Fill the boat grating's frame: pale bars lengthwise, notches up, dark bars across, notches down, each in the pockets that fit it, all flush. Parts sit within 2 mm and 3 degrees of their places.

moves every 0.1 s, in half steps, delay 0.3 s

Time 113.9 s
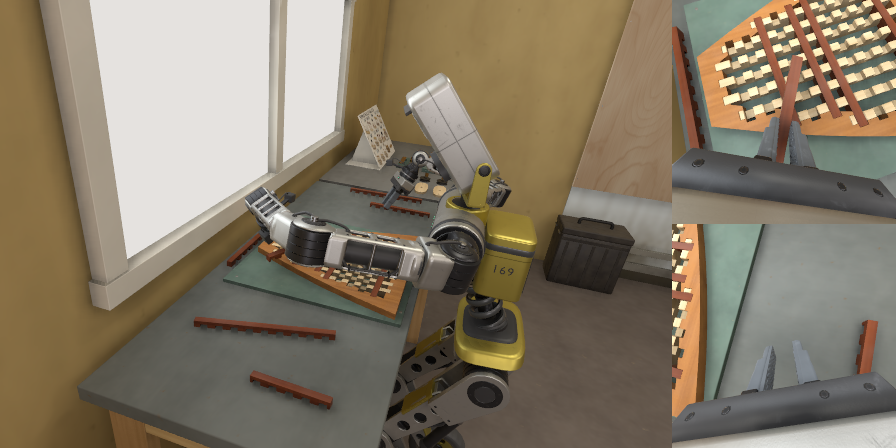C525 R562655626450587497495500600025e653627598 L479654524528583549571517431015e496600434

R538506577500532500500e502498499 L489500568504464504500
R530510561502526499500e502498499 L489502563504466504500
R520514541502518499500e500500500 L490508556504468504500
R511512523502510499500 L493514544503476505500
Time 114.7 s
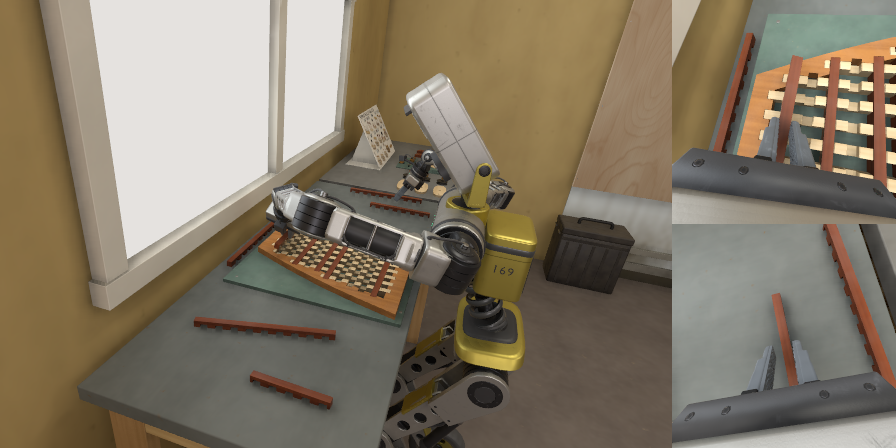C525 R575658651453587515530500595025e654627597 L475657549499581559592524470015e498594449

hold
hold
hold
hold
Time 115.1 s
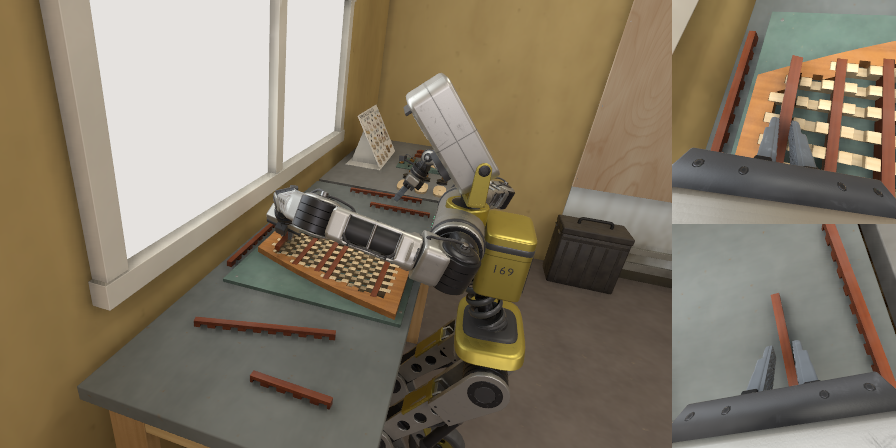C525 R575658651453587515530500595025e654627597 L475658550497580560593524472015e499595451

hold
R500502500 L500510500
R500506500 L500516500
R500510500 L501514497
R500514500 L499506494498500501500
R500516500 L499508494492500502500
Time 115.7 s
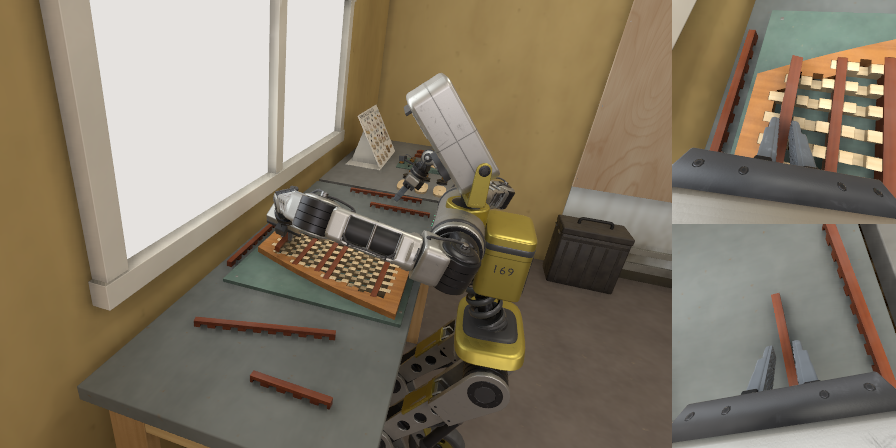C525 R575659651453587515530500595025e654627597 L475660550497580559593524472015e499595451

R500518500 L498508496488500504500
R500520500 L500508500490500503500
R500520500 L503504501
R500518500 L507504501499500498500
